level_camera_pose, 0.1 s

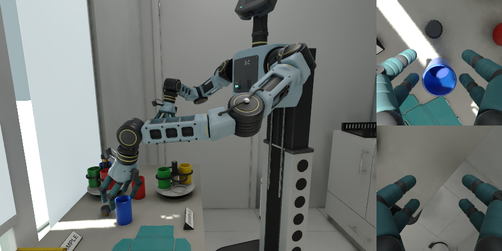R -126 218 1066, -22 96 -18, -64 0 77, 57, tips 19 -37 131, 19 37 131, -19 36 131, -19 -36 131. L -216 334 622, -28 94 19, 55 0 84, 56, tips 19 36 131, 19 -36 131, -19 -37 131, -19 37 131. Base. Camera 411, 0 19 98, 100 2 0
R468554516478596482436500577057t500500500i500500500m500500500r500500500 L446583405472594519555500584056t500500500i500500500m500500500r500500500 B500500500

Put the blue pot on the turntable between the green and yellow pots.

L446584405472594519555500584033t500488500i500512500m500512500r500488500
